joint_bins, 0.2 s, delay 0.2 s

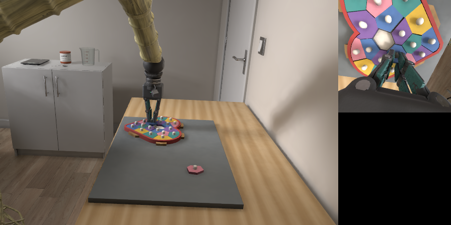R joints 123 20 31 98 -54 -46 -5, 776 -144 860, 0 1 -100, -77 64 0, 12. Torso joints 615. Base. Camera 163 -1203 1310, 52 79 -33, 84 -54 4

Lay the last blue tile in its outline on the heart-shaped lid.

128 128 128 128 128 128 128 0 128 128 128 128
